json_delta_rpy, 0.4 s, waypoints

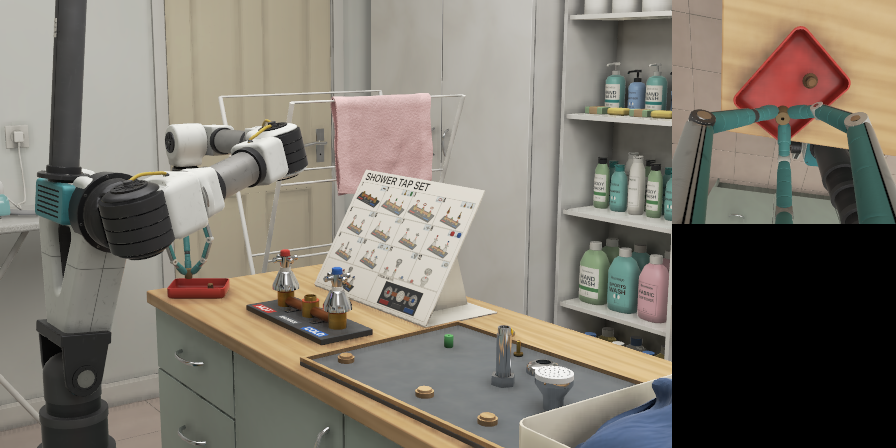R 392 285 941, 0 0 -100, -40 -92 0, 11, tips 0 -13 199, 9 6 199, -10 6 199. Base. Camera -575 -1606 1430, 58 79 -18, 81 -59 -1

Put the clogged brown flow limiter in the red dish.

{"arm": {"position": {"x": -0.7, "y": -0.4, "z": -30.3}, "grip": 0.00, "thumb": {"thumb_x": 0.0, "thumb_y": 8.7, "thumb_z": -3.2}, "index": {"index_x": -10.0, "index_y": -8.0, "index_z": -5.0}, "middle": {"middle_x": 10.0, "middle_y": -8.0, "middle_z": -5.0}}, "base": {"forward": 0.1, "left": 0.1, "turn_left": 0.0}}
